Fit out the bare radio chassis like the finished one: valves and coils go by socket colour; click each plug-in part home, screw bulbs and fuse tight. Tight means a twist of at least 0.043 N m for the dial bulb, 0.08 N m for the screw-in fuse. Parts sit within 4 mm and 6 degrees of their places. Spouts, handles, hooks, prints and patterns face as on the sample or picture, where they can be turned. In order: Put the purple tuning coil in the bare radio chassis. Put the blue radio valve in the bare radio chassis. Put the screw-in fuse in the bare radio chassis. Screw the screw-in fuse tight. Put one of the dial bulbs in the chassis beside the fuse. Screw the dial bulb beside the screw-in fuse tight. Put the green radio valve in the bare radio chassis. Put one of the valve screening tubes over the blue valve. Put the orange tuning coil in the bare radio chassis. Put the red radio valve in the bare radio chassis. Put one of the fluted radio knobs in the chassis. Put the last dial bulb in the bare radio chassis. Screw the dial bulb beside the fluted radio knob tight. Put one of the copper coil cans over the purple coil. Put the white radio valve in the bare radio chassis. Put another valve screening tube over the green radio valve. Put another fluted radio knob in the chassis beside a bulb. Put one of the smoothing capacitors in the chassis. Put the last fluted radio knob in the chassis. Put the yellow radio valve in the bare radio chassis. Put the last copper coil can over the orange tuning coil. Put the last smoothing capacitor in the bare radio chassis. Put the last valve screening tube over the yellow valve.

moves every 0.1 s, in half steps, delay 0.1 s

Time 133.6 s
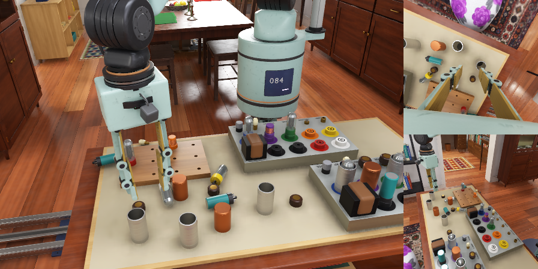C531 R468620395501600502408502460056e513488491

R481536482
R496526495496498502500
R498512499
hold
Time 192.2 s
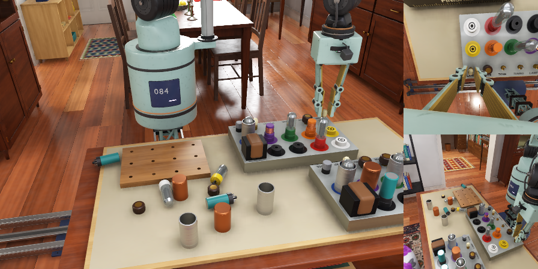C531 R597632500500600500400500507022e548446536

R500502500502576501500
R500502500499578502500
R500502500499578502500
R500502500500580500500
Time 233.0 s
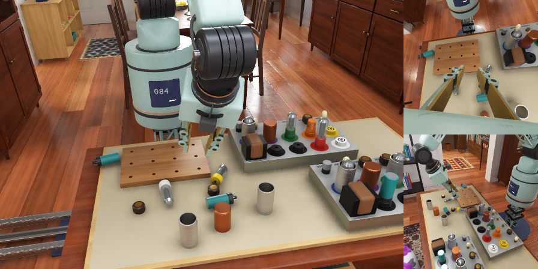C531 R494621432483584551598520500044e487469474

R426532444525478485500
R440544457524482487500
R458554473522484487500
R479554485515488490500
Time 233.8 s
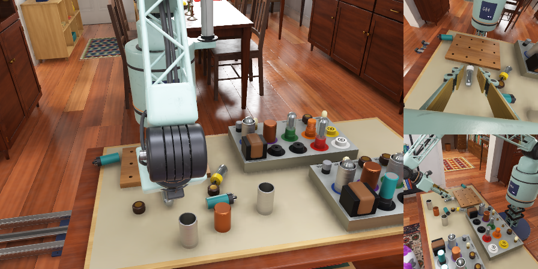C531 R476636419483570569597499524044e477505453

hold
hold
hold
R500512500
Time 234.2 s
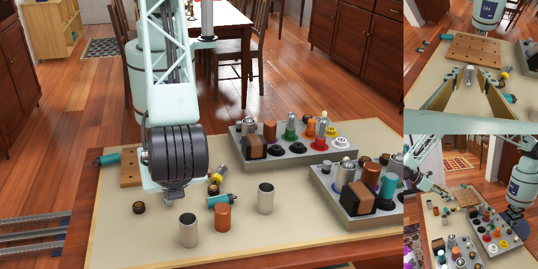C531 R476636419483570569597500525044e477504453

R500522500
R498526499
R498524499
R500526500498500499500
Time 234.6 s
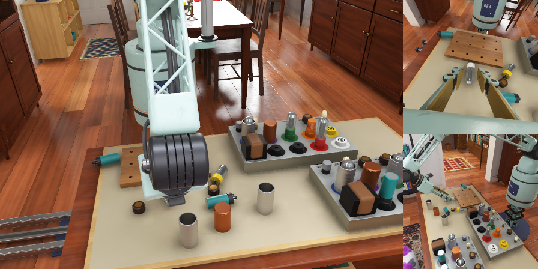C531 R476640419482570569597500525044e477507452

R500526500
R498522499
R498518499
R500510500
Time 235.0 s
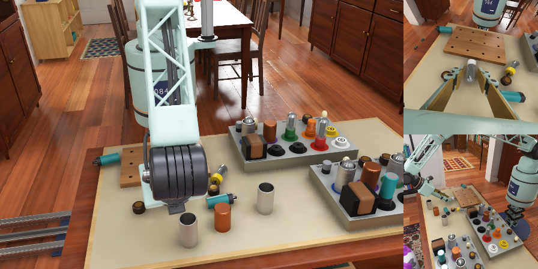C531 R476646418483571569597500525044e477510451

hold
R500500500498500499473
hold
hold
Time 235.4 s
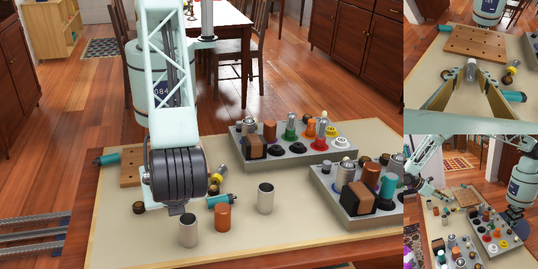C531 R476647418483571568597500525043e477511451

hold
hold
hold
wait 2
R502484501499498506500
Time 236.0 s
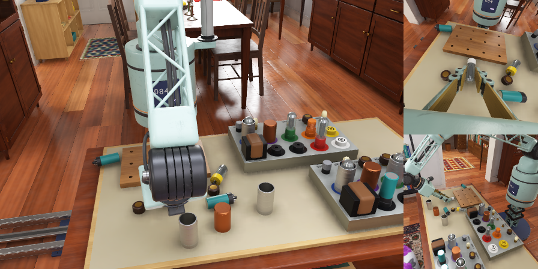C531 R476647418483571568597500524026e477511451

R503466502496498514500
R513450505490498524500
R524446510486496531500
R539448516485494533500
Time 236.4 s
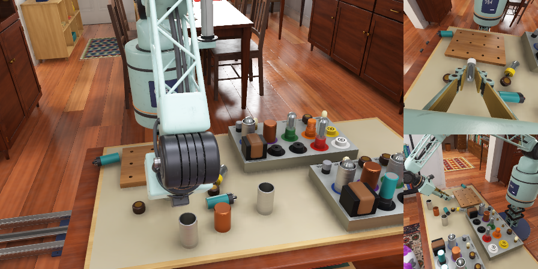C531 R476640419476572565596510524026e481504454

R550456521482494534500
R560466524481496533500
R564472526479496532500
R564476526476494528500
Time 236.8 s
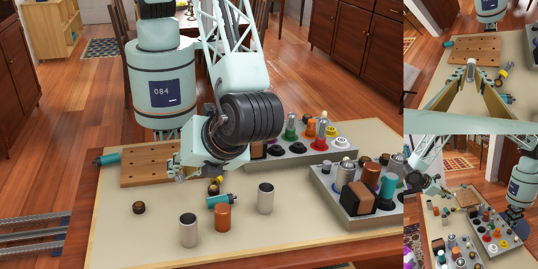C531 R487631423457572554590536524026e498492463

R565478527475494527500
R568478527471494525500
R568478527471494522500
R567476528470492519500
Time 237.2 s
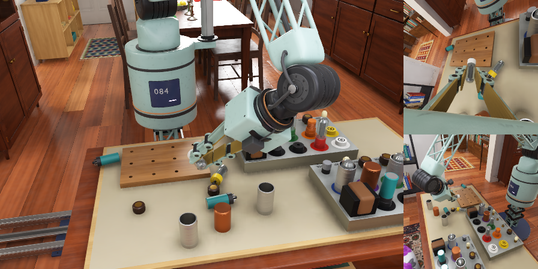C531 R501626429439570537579559518026e516484474

R569478529469492517500
R570476530468492514500
R571476529468492511500
R570476530467490508500
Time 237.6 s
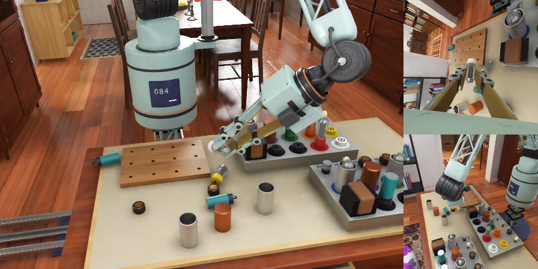C531 R516621436428568516569572506026e532476489

R573476530466490506500
R575476531466488503500
R575476531466488498500
R577476532465488496500
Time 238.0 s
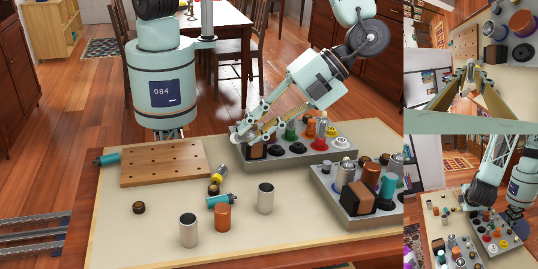C531 R532616442425565491566575492026e545469505

R577476532467486492500
R578474533468486490500
R578474533470486487500
R580474534473486484500
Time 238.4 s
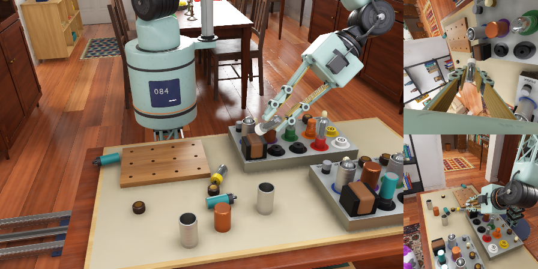C531 R549610450430563467571568480026e554461522

R580474534472484481500
R583474533474482477500
R584474534478482475500
R586474535481482473500
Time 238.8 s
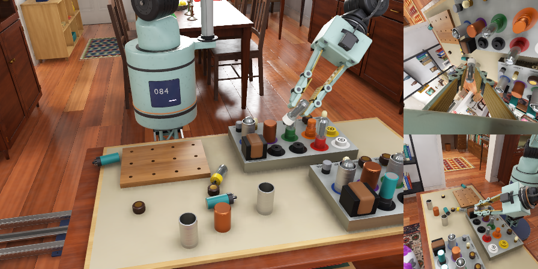C531 R567605457445562445582552476026e558454539

R587476538485482470500
R590486537488482470500
R590502537492482467500
R579534531496482467500
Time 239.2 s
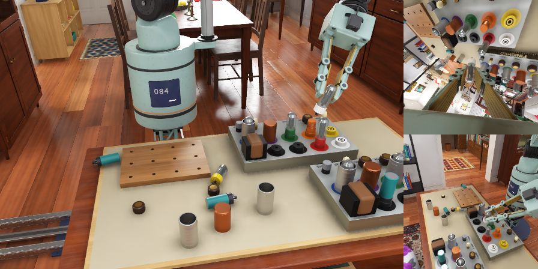C531 R586600465466564431594530482026e558446552

R560564524499482467500
R535580512502482469500
R511576504506484474500
R499558502508490484500
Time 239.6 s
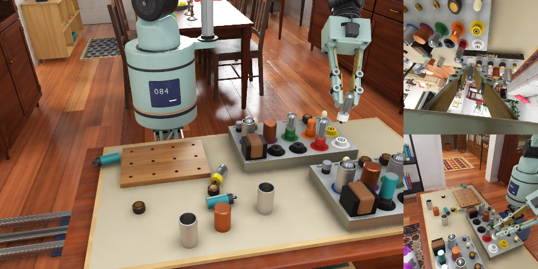C531 R600611471490566426599507493026e562449555

R497540501
R498518499503498499500
hold
hold
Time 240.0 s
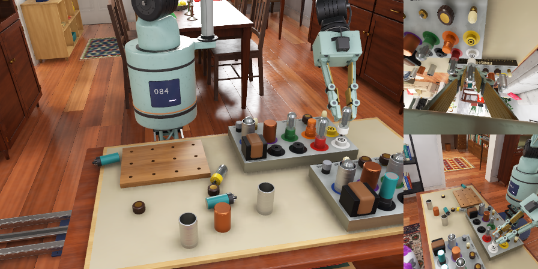C531 R601620471499569427600500498026e563452551

hold
hold
R499506497500502500500
R499512495
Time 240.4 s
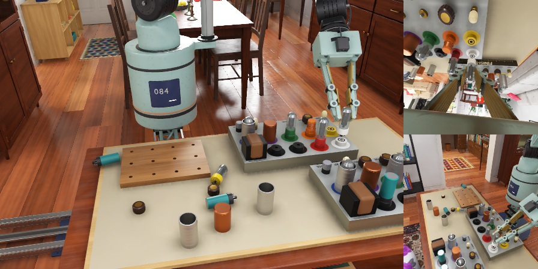C531 R600620471499569428600500498026e563452551

R500514493
R500512496
R501512498
R500510500
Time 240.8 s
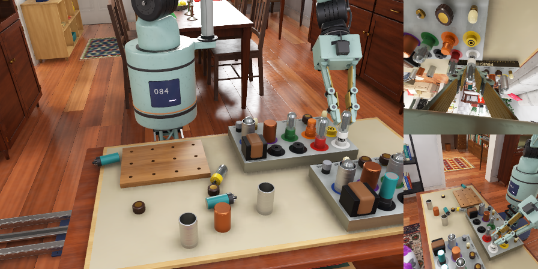C531 R600623470498569428600500498026e564454549

R498508499
hold
hold
R499514497
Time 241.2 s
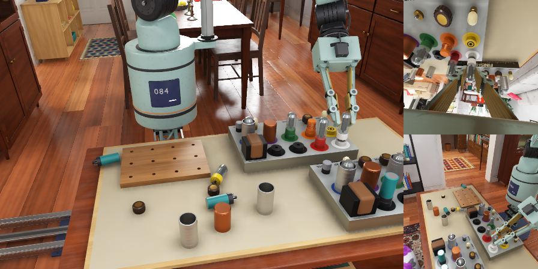C531 R600624470499569427600499498026e565455549

R499524497
R498528496
R499530495
R499526495
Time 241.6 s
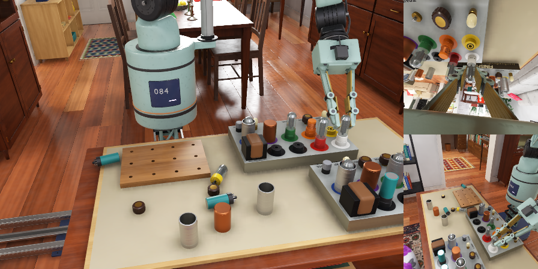C531 R600626470499569427600499498026e567457549

hold
hold
R499516495
R498508496
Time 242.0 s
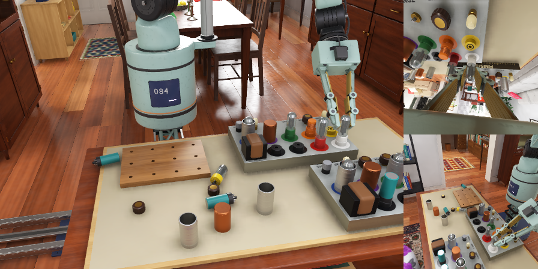C531 R600626470498567426600500498026e568458549

R498504496
R498500499
R498500499
hold
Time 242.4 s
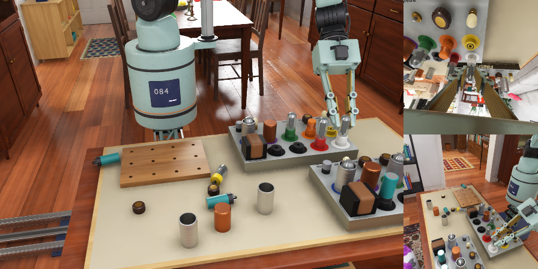C531 R600626470499569428600499498026e566456549

hold
R500500500501500503513
hold
R497500501500500500500
R497500501
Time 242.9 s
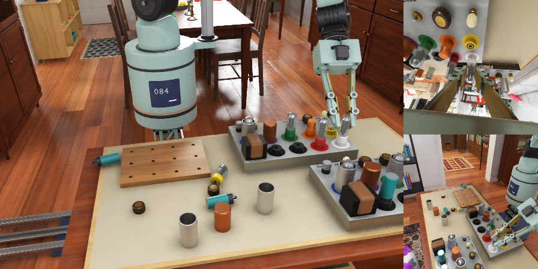C531 R601626470498569428600500498026e567456549

hold
hold
hold
hold
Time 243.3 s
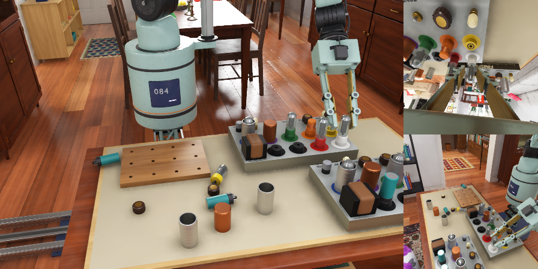C531 R600626470499569428600500498039e566456548

R500486500
R500464500
R495440497501502503516
R487424490502502508500
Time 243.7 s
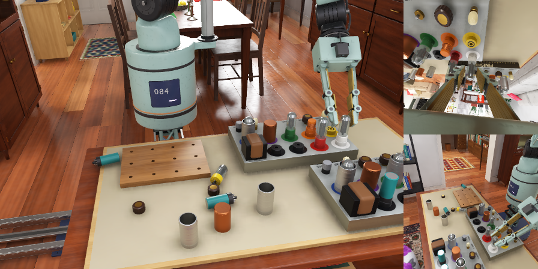C531 R600623470499569428600500498039e564454550

R470434475504500516500
R447466459507500527500
R432494446509500536500
R428504445512500538500
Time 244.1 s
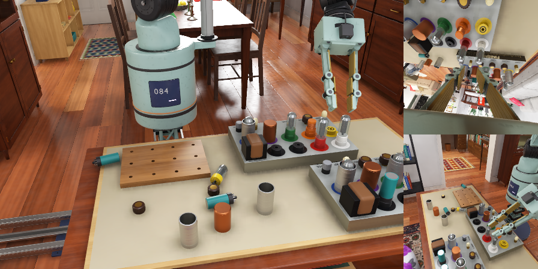C531 R594610465490571430599512498039e555445550

R427504447516498535500
R428506445518498532500
R426506444521498531500
R426504444525496529500
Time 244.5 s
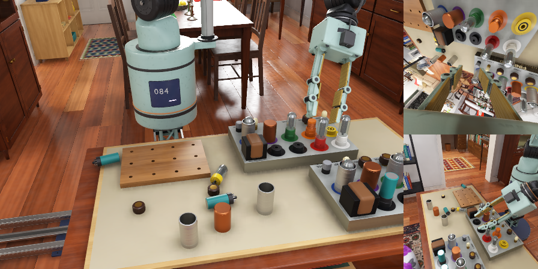C531 R578610453473574439593537503055e550447539

R426502444527494525500
R426504444529492522500
R426506444531490518500
R424504443531490514500
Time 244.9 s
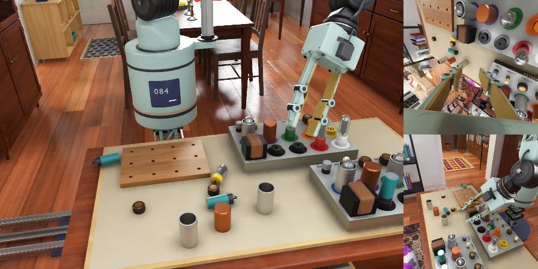C531 R562611441460579453584552517055e543449526

R424502443533488511500
R424504443533486508500
R424504443533484503500
R424504441531482500500
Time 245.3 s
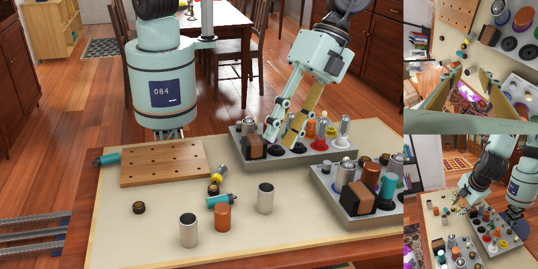C531 R545612428457585471576552538055e532451512

R424504441531480495500
R424504443528480491500
R423504442526478488500
R424504443524476487500
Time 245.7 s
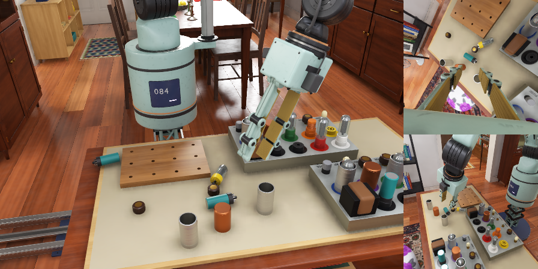C531 R528613415462592487571537560055e517453499

R425504442521474485500
R425504442516474481500
R424504443513474478500
R424504443512472477500
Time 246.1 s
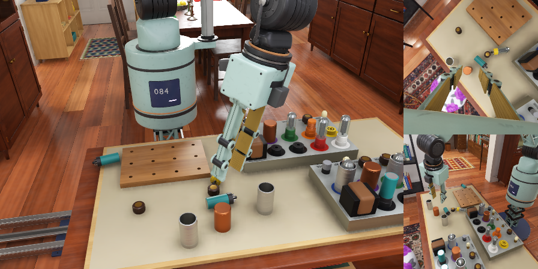C531 R512614402475597498561517577055e500456488

R429510444506472478500
R431518447500470477500
R442530456499474478500
R458546468498482485500
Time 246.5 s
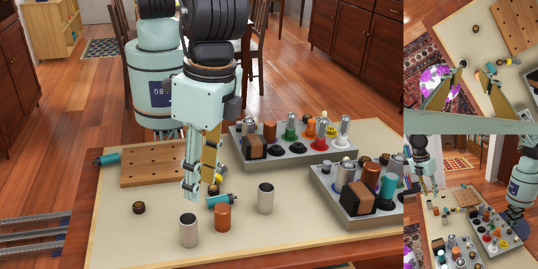C531 R496616390492600502544502590055e482460480

R481552482495490492500
R492542493
R499524502
R502510501
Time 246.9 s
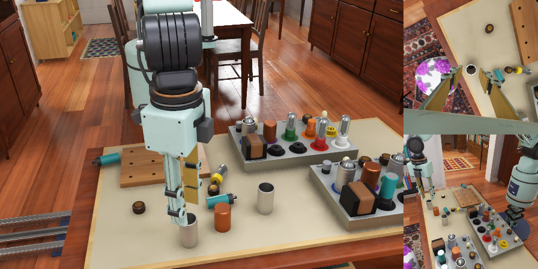C531 R490626385500600501536499593055e476465474

hold
hold
hold
hold
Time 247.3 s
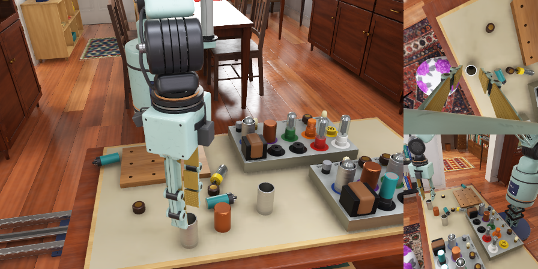C531 R490627385500600500536500593055e476466474

R502514501
R504528500501500498500
R504536500
R502532501
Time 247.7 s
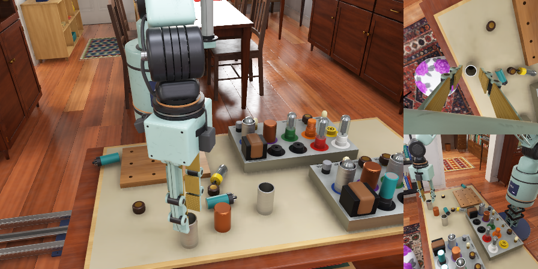C531 R491631385500600500536500593055e476467473

R502526501
R500520500
R500510500
hold
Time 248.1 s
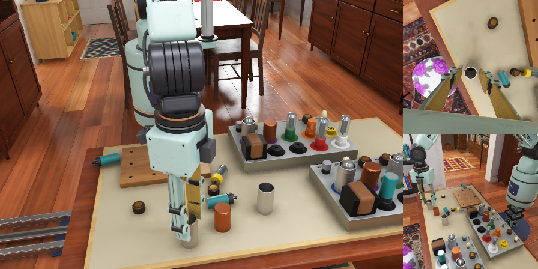C531 R491637386500600500536499593055e477471470

hold
R500498500500500500474
hold
R500500500
hold
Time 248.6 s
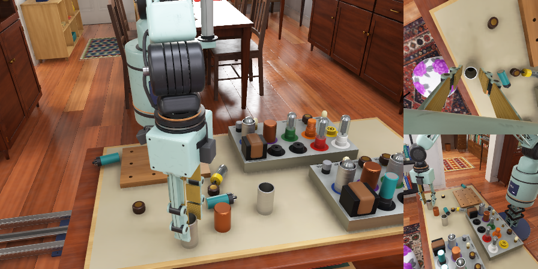C531 R491636385500600500536500593053e477471470

hold
hold
hold
hold
R501478503
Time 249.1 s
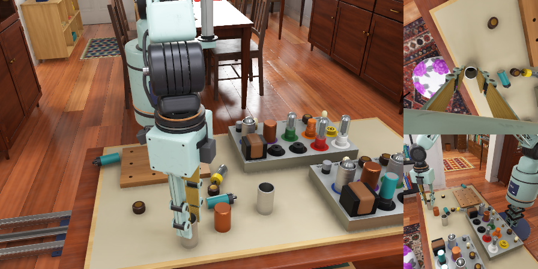C531 R491636385500600500536500593038e477471470

R504452505
R515426521
R530422536
R544428554
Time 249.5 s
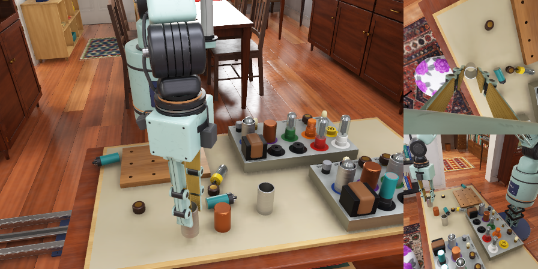C531 R492627387501600500536500593038e477464475

R555442568
R565460578
R567472582
R569480583
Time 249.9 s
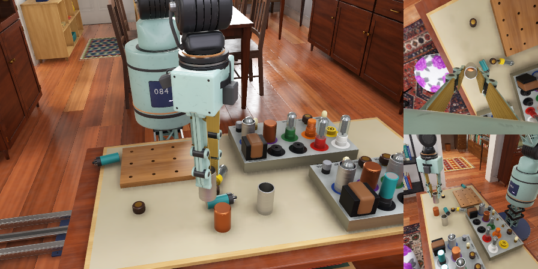C531 R504614402500600498536501593038e483450488

R569482583
R569480583
R567482582
R568482585
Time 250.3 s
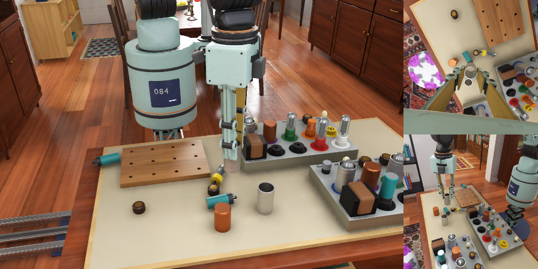C531 R519610420500600498536502593038e491441500

R568482585
R568482585
R569480583
R571482584
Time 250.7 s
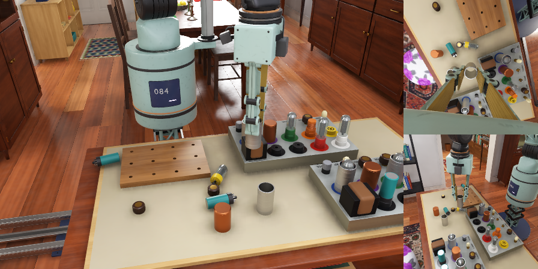C531 R533605439500600498537502593038e499434512

R569480583
R569482583
R571480584
R568482585
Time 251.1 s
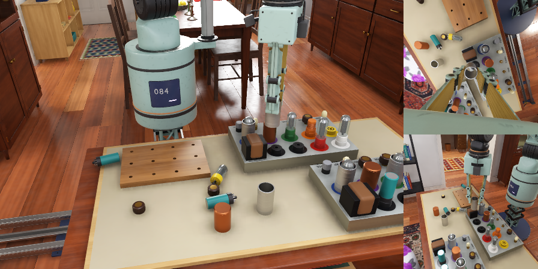C531 R548601457500600498537502593038e506428525

R567484579
R555500568
R544518552
R524528526
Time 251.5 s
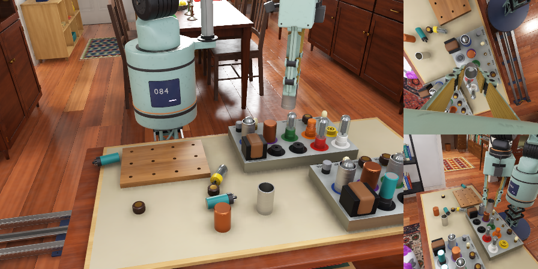C531 R562598474499600498536502593038e512425535

R509528508
R500520500
hold
hold
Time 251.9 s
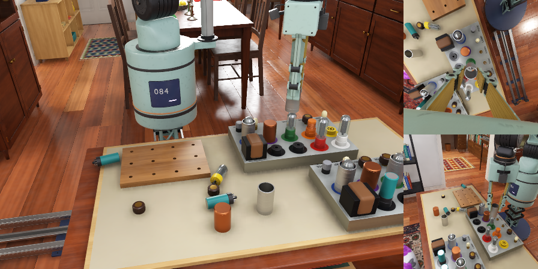C531 R565603478500600500536500593038e516427534

hold
hold
R503516499
R504534498
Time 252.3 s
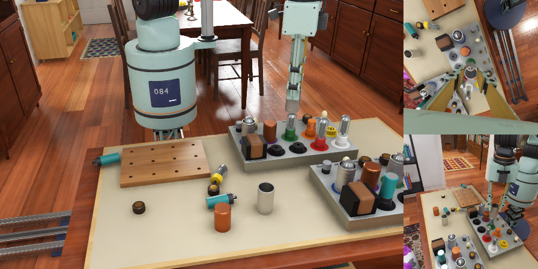C531 R565603478501600500536500593038e515427534

R504554498
R501560498
R500560500
R500554500
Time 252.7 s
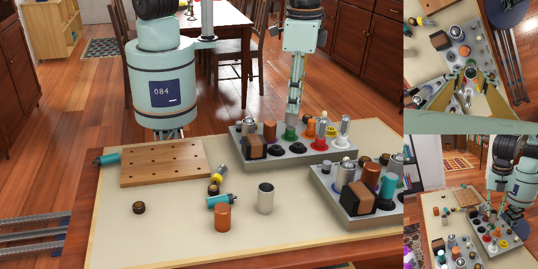C531 R566615477500600501536499593038e520433528

R500542500
R500534500
R500526500
R500522500
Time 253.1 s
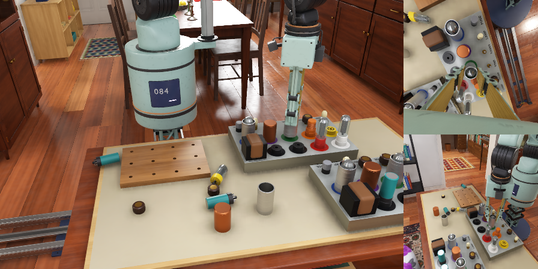C531 R566624477500600500536499593038e525438523

R499512502
hold
R500502500
hold
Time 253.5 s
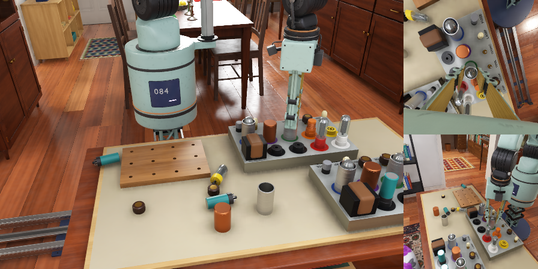C531 R566627477501600500536500593038e526440522

R500502500500500500513
hold
hold
hold
